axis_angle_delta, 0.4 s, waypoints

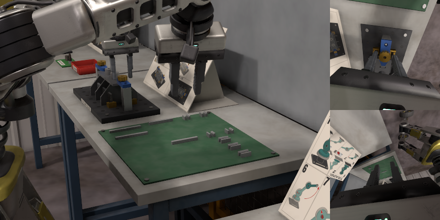R 399 -279 1128, -4 40 -92, -100 -8 1, 30. L 282 517 952, 1 0 -100, -98 -19 -1, 42. Base. Camera 294 -1198 1395, 7 95 -32, 100 -8 -4

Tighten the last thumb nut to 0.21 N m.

right position: 0.0 0.0 0.0
left position: 0.0 0.0 -0.2; rotation: 0.00 0.00 1.00 26.5
base: 0.0 0.0 0.0
